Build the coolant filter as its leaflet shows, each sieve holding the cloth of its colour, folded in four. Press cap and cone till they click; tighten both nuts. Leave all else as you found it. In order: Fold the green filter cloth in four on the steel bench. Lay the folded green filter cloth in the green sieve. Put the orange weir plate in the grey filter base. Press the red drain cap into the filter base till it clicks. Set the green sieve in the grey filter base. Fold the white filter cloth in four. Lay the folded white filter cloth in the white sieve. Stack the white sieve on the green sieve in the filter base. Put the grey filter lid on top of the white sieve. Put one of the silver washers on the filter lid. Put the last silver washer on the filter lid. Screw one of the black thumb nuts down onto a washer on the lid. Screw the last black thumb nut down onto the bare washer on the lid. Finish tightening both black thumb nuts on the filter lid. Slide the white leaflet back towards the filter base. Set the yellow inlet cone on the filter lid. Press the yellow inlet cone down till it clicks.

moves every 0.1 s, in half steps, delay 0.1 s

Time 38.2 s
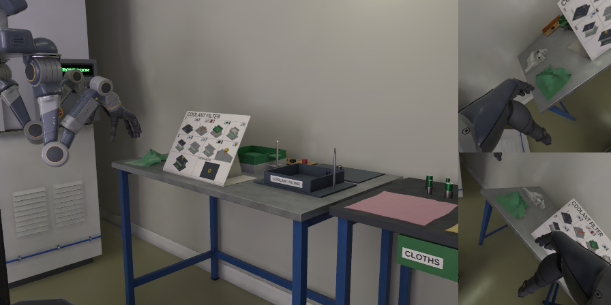C510 R389557679500600500548500588096t515488623i521606624m504606625r487607622l472604602e341565626 L347547748500600500423500437096t515512623i521394624m504394625r487393622l472396602e292554697

R459504560500484500500 L425526517500516500500
R460504562501484499500 L425528517499516501500
R460504562501484499500 L425528517499516501500
R460506562500484500500 L427526516500516500500
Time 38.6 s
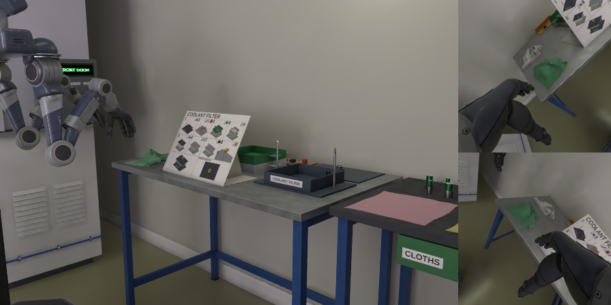C510 R379558694500600499535500594096t515488623i521606624m504606625r487607622l472604602e346564626 L329554753500600500415500448096t515512623i521394624m504394625r487393622l472396602e278561701

R462506560500484500500 L427526516500516500500
R465504555503484500500 L431524514500516500500
R475502535503490500500 L456516508
hold
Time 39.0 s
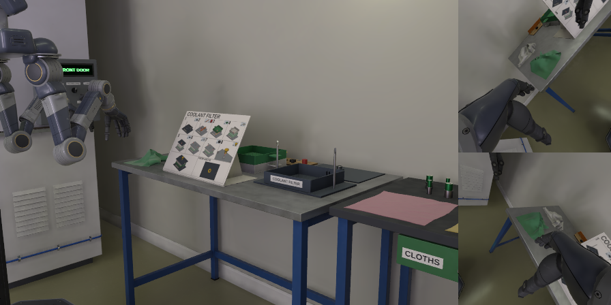C510 R373559705500600500525500597096t515488623i521606624m504606625r487607622l472604602e353563628 L316559756501600500410501457096t515512623i521394624m504394625r487393622l472396602e269564702

hold
hold
L499498499
hold
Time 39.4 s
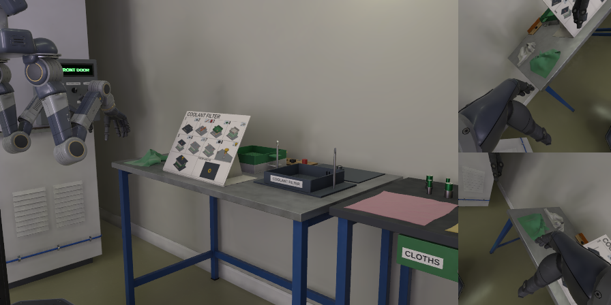C510 R373559705500600500525500597096t515488623i521606624m504606625r487607622l472604602e353563628 L315559756500600500410500457096t515512623i521394624m504394625r487393622l472396602e267565702

R496498499
hold
R497498497
hold
hold
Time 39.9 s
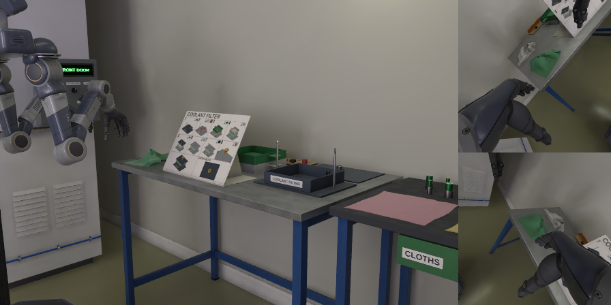C510 R372559705500600500525500597096t515488623i521606624m504606625r487607622l472604602e353563628 L315559756500600500410500457096t515512623i521394624m504394625r487393622l472396602e268565702

hold
B506501498
B517504494
B529507490
B539509486
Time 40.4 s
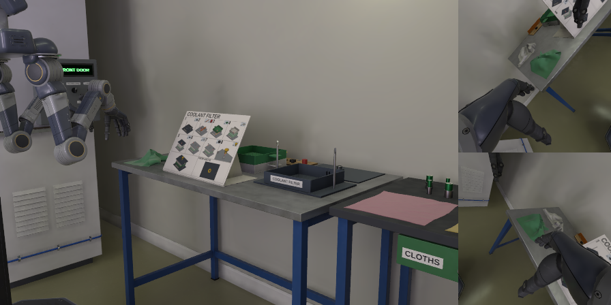C510 R374559707501600501527499596096t515488623i521606624m504606625r487607622l472604602e356563633 L318559759501600501409501458096t515512623i521394624m504394625r487393622l472396602e272565709

B546510484
B551511482
B553512481
B551512482
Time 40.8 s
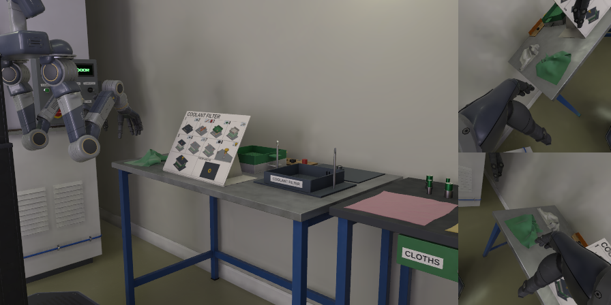C510 R388559723500600500531500595096t515488623i521606624m504606625r487607622l472604602e365563649 L334559777500600500407500463096t515512623i521394624m504394625r487393622l472396602e285565729

B547510483
B541509485
B533507489
B522505493
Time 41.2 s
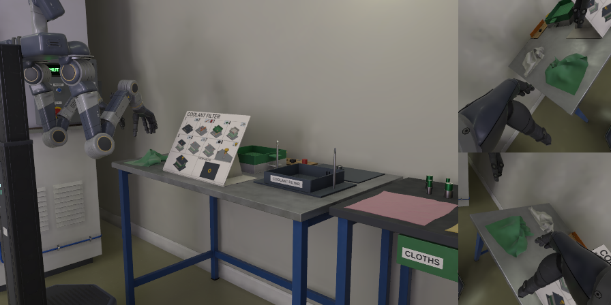C510 R399559734500600500536500593096t515488623i521606624m504606625r487607622l472604602e371563659 L348560791500600500406500467096t515512623i521394624m504394625r487393622l472396602e294565742

B510502496
hold
hold
hold
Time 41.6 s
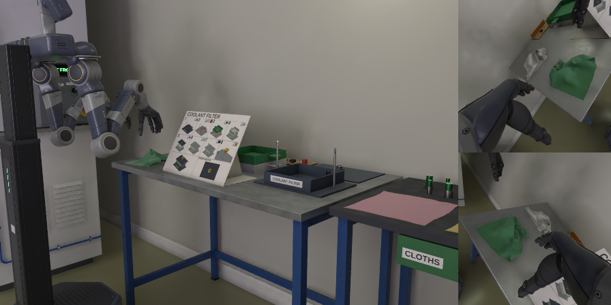C510 R402559737500600500537500593096t515488623i521606624m504606625r487607622l472604602e374563663 L352559795500600500405500468096t515512623i521394624m504394625r487393622l472396602e298565747

hold
hold
hold
hold
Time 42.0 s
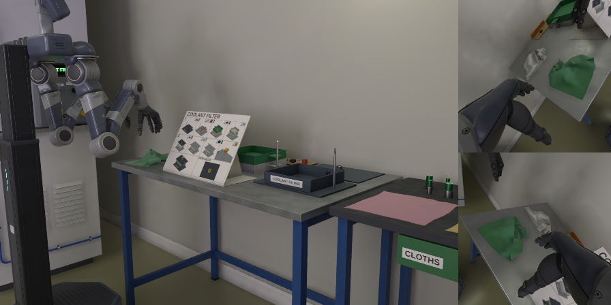C510 R403559737500600500537500593096t515488623i521606624m504606625r487607622l472604602e374563663 L353559795500600500405500468096t515512623i521394624m504394625r487393622l472396602e299565747

hold
L497498498 E502496
E507484
E512471
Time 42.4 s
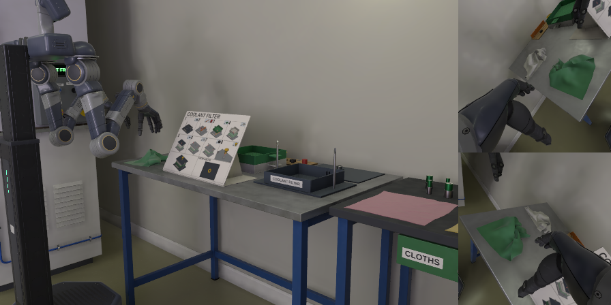C510 R403559737500600500537500593096t515488623i521606624m504606625r487607622l472604602e374563663 L352559795500600500405500468096t515512623i521394624m504394625r487393622l472396602e298565747

E512471
hold
hold
hold
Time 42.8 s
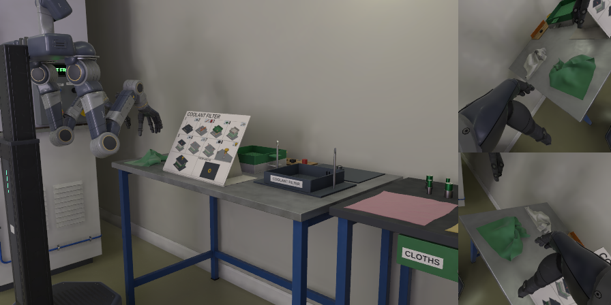C510 R403559737500600500537500593096t515488623i521606624m504606625r487607622l472604602e374563663 L353559795500600500405500468096t515512623i521394624m504394625r487393622l472396602e299565747

hold
hold
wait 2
L510512488500504500500t500492501i500508501m500508500r500508500l500506503
L522526474500508500500t500489501i500512501m500512500r500512500l500509505
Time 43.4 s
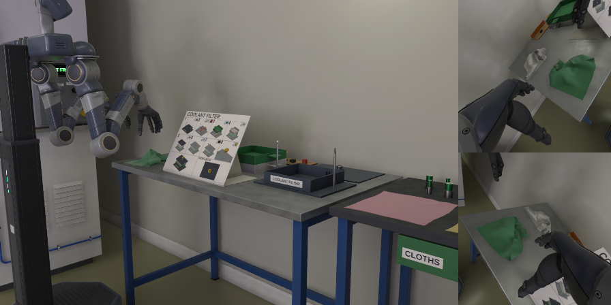C510 R403559737500600500537500593096t515488623i521606624m504606625r487607622l472604602e374563663 L354560794500600500405500469096t515511624i521396625m504395625r488395622l472397603e297565747

L525530469500510500500t500488501i500513501m500512500r500512500
L527528470500510500500t500488500i500511500m500512500r500512500l501506503
L527528470500510500500t500488500i500512500m500512500r500512500l501508503
L527530470501510498500t500487500i500511500m500512500r500512500l501510502
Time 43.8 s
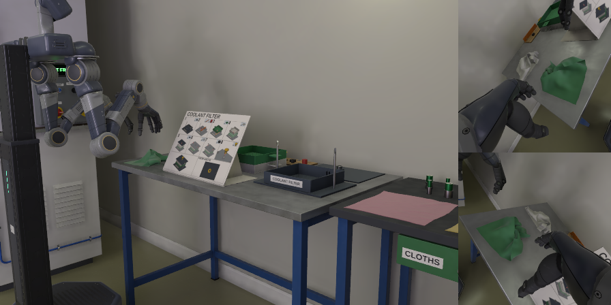C510 R403559737500600500537500593096t515488623i521606624m504606625r487607622l472604602e374563663 L359566788500600500403500476072t515497624i521411626m504409625r488409622l472405607e292566747

L527530470500510497500t500488500i500511500m500512500r500512500l500511501
L525528469498510499500t500495500i500502500m500501500r500506500l500508500
L525528469500510500500t501482497i500509499m500504499r500505500l500507500
L527528470501510498500t500498500i500503500m500504500r500503500l500505500
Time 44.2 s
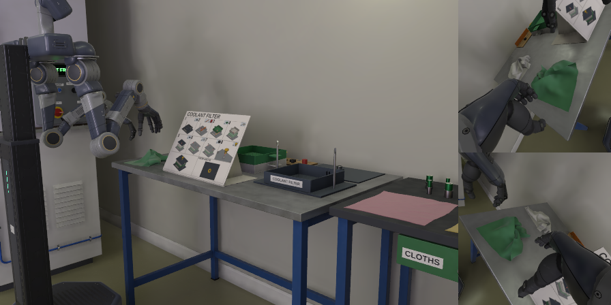C510 R403559737500600500537500593096t515488623i521606624m504606625r487607622l472604602e374563663 L365573782500600500401500483049t515485624i521421626m504420625r488422622l473418609e287567747

L526528472500508500500t500499500m500505500
L524528471500508500500t500497500i500503500m500501500
L517524480t500502500i500500499m500501500
L506522489i500499500
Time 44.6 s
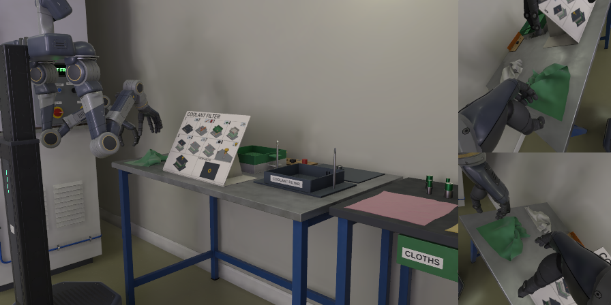C510 R403559737500600500537500593096t515488623i521606624m504606625r487607622l472604602e374563663 L371579776500600500401500490038t515478624i521426625m504424625r488424622l473423609e285567747

L502520494i500498500
L502518494
L502518494
L504520495
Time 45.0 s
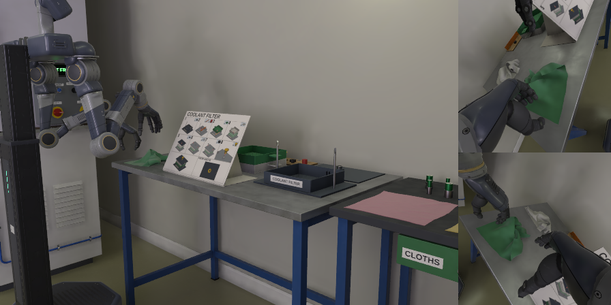C510 R403559737500600500537500593096t515488623i521606624m504606625r487607622l472604602e374563663 L372584774500600500401500490041t515481624i521425625m504425625r488424622l473423609e282567748

L504520495
L502520494500502500500
L502518494
L502518494
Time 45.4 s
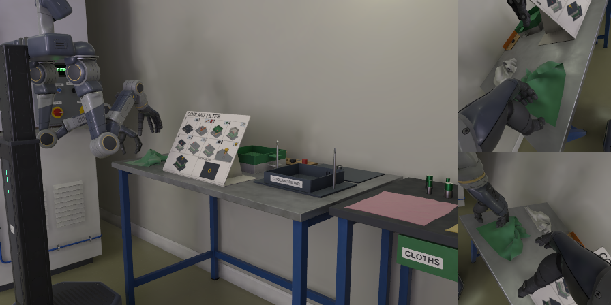C510 R403559737500600500537500593096t515488623i521606624m504606625r487607622l472604602e374563663 L374588773500600500400500491041t515481624i521425625m504425625r488424622l473423609e281567749

L501510496
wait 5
L497498500
hold
hold
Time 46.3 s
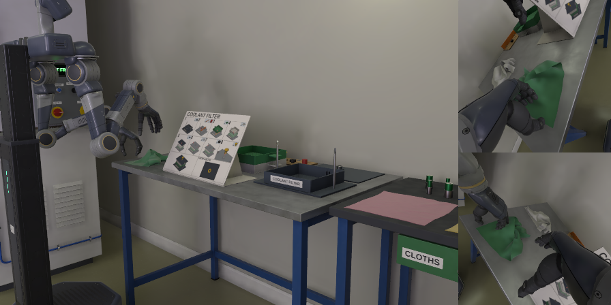C510 R403559737500600500537500593096t515488623i521606624m504606625r487607622l472604602e374563663 L374590773500600500400500491041t515481624i521425625m504425625r488424622l473423609e280567749

hold
L498512499
L497524497
L497528497
L497526500
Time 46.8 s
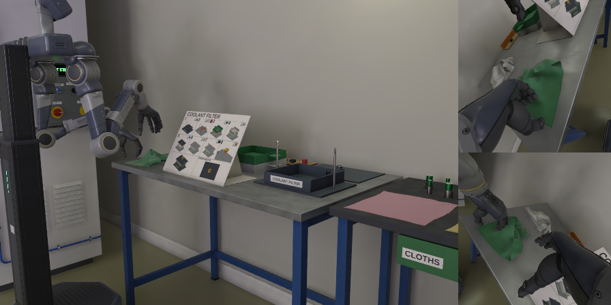C510 R403559737500600500537500593096t515488623i521606624m504606625r487607622l472604602e374563663 L374593772500600500400500491041t515481624i521425625m504425625r488424622l473423609e278567750

L497518500
L498512499
L498510499
L498508499
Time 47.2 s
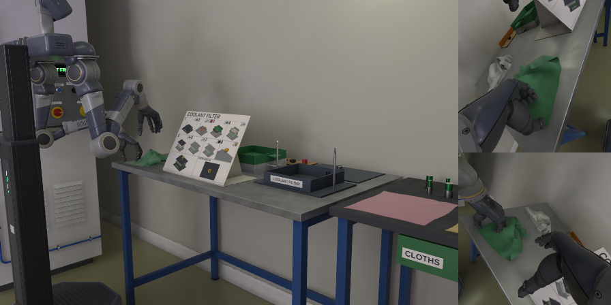C510 R403559737500600500537500593096t515488623i521606624m504606625r487607622l472604602e374563663 L374597773500600500400500491041t515481624i521425625m504425625r488424622l473423609e277567750

L498504499
hold
hold
L500504500
L500506500
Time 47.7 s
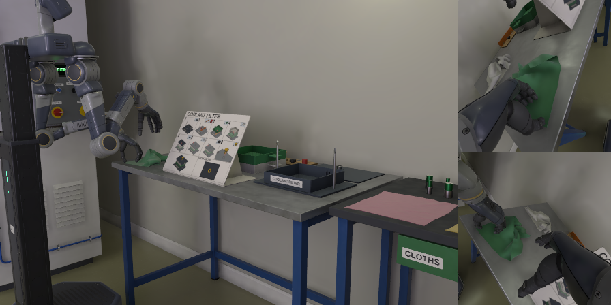C510 R403559737500600500537500593096t515488623i521606624m504606625r487607622l472604602e374563663 L374599773500600500400500491041t515481624i521425625m504425625r488424622l473423609e276567750

hold
Lt500500501
hold
Li500498501
Lt500496500i500503500m500503500r500504500l500505500
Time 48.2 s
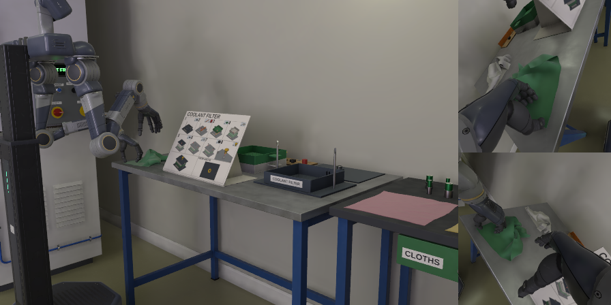C510 R403559737500600500537500593096t515488623i521606624m504606625r487607622l472604602e374563663 L374599772500600500400500491041t515482625i521426625m504425625r488424622l473423609e277567750

Lt500494500i500504500m500504500r500505500
L497504500i500505500m500505500r500505500l500505500
Lt500495500i500504500m500504500r500505500l500505500
Lt500495500i500504500m500504500r500505500l500505500
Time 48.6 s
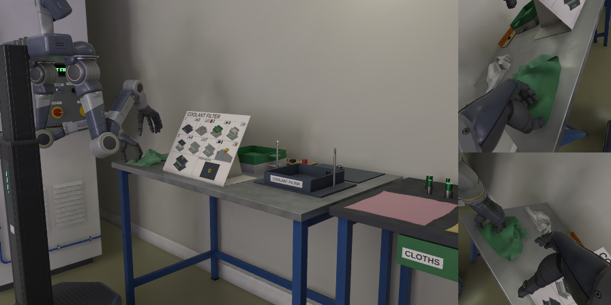C510 R403559737500600500537500593096t515488623i521606624m504606625r487607622l472604602e374563663 L374599772500600500400500491034t515478625i521429625m504429625r488429622l473427609e277567750

Lt500495500i500505500m500505500r500505500l500505500
Lt500494499r500505500l500505500
Lt501494499i500505500m500505500r500505500l500505500
Lt501495500i500505500m500505500r500505500l500505500
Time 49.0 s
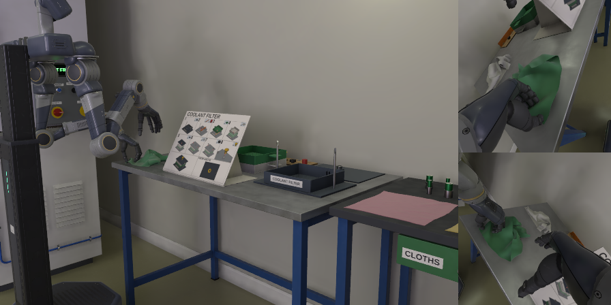C510 R403559737500600500537500593096t515488623i521606624m504606625r487607622l472604602e374563663 L374599773500600500400500491024t514473625i521434625m504434625r488435622l472433609e277567750

Lr500505500l500505500
Lt500497500i500504500m500505500r500505500l500505500
Lt500496500i500505500m500505500r500505500l500505500
Lt500495500m500505500r500505500l500505500
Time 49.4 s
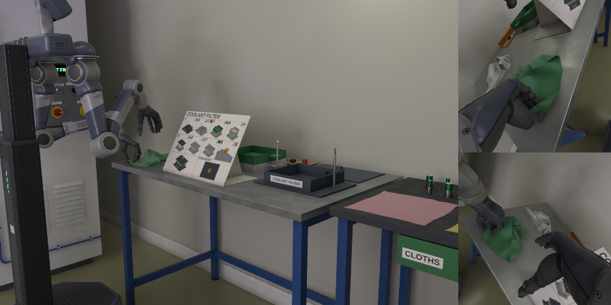C510 R403559737500600500537500593096t515488623i521606624m504606625r487607622l472604602e374563663 L374599773500600500400500491014t515469624i521439625m504439625r488441622l472440609e277567750

Li500505500m500505500r500505500l500505500
Lt500495500i500504500m500505500r500505500l500505500
Lt500495500i500505500m500505500r500506500l500505500
Lt500495500i500505500m500505500r500506500l500505500
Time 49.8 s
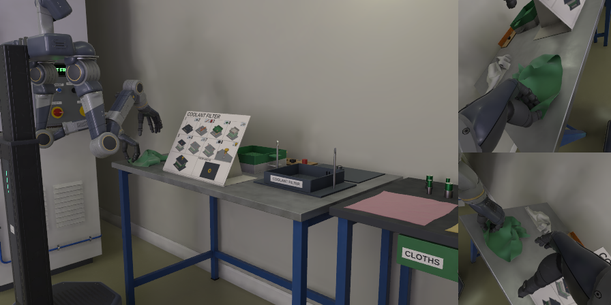C510 R403559737500600500537500593096t515488623i521606624m504606625r487607622l472604602e374563663 L374599773500600500400500491004t515464625i521445625m504446625r488447622l472446609e277567750

Lt500494500i500505500m500505500
Lt500493500i500506499m500506500
Lt501488497i500506498m500503499l501501500
Lt503470487i498517493m501509495
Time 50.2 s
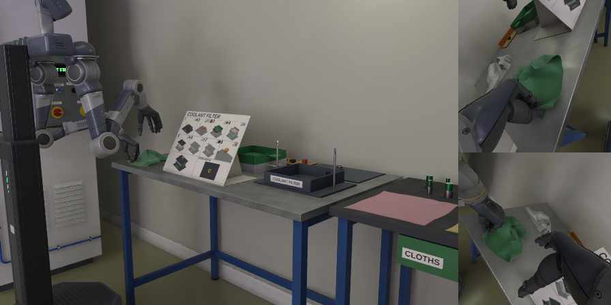C510 R403559737500600500537500593096t515488623i521606624m504606625r487607622l472604602e374563663 L375598772500600500400501491000t515463626i521448626m504450627r488453622l472451609e277567750

Lt506454475i497525488m501514492
Lt507451470i496528486m501516492
Lm501516491
hold
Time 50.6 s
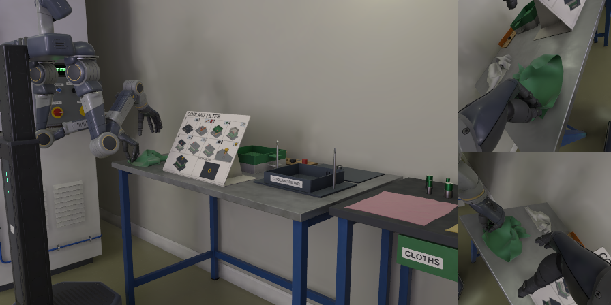C510 R403559737500600500537500593096t515488623i521606624m504606625r487607622l472604602e374563663 L374598773500600500400500491000t515461626i522449626m505450626r488453622l473451609e277567750

hold
Lt507451470
hold
hold
Lm503514492
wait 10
L497496500
L499484502
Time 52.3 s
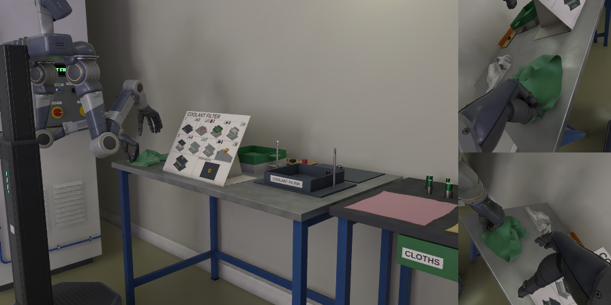C510 R403559737500600500537500593096t515488623i521606624m504606625r487607622l472604602e374563663 L374598772500600500400500491000t515461626i522449626m503451626r488453622l473451609e277567750

L499476502
L499472502
L502464504501498496500
L506454508502496491500
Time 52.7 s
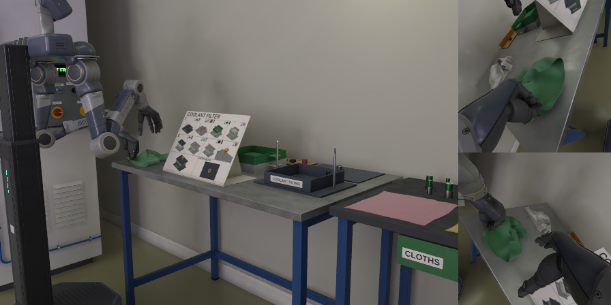C510 R403559737500600500537500593096t515488623i521606624m504606625r487607622l472604602e374563663 L374594773500600500400500491000t515461626i522449626m503451626r488453622l473451609e279567750

L505448509500494490500
L505448509499494492500
L506450508502496491500
L506448508502496491500
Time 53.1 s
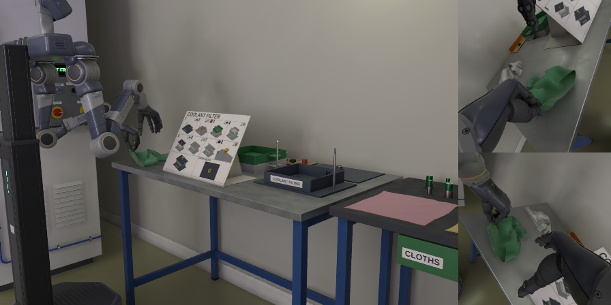C510 R403559737500600500537500593096t515488623i521606624m504606625r487607622l472604602e374563663 L376584775506600501401507487000t515461626i522449626m503451626r488453622l473451609e282567749

L505448509502496491500
L505452509502496491500e526498488
L503470505
hold
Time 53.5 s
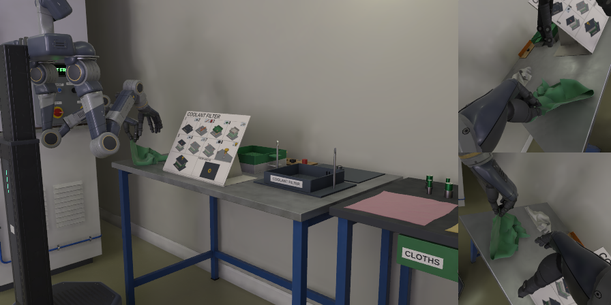C510 R403559737500600500537500593096t515488623i521606624m504606625r487607622l472604602e374563663 L378573777513599503402513484000t515461626i522449626m503451626r488453622l473451609e286567747

hold
hold
hold
hold
hold
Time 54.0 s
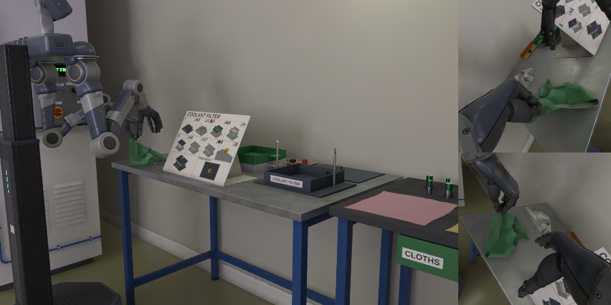C510 R403559737500600500537500593096t515488623i521606624m504606625r487607622l472604602e374563663 L379571777513599503402514484000t515461626i522449626m503451626r488453622l473451609e288566746

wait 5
L500472503501498493500
L504446508502498488500
L507436511503498487500
L507436511503498487500
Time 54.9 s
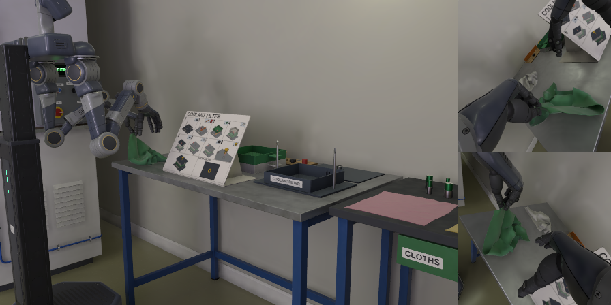C510 R403559737500600500537500593096t515488623i521606624m504606625r487607622l472604602e374563663 L380562779520598504404521483000t515461626i522449626m503451626r488453622l473451609e292566745

L505436509501498486500
L505438509501498486500
L505438509503498487500
L504438511503498487500
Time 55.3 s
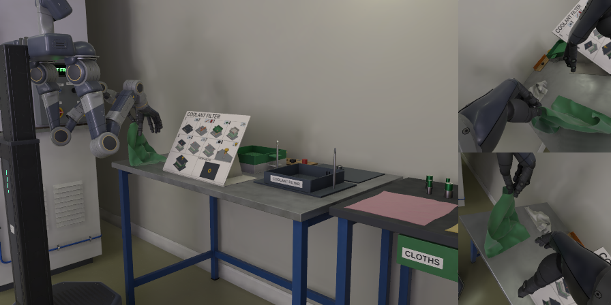C510 R403559737500600500537500593096t515488623i521606624m504606625r487607622l472604602e374563663 L382550781529595506406530482000t515461626i522449626m503451626r488453622l473451609e298565745

L507436511504498485500e548484493
L507438511503498487500e549482491
L505438509503498487500e548480495
L505438509503498487500
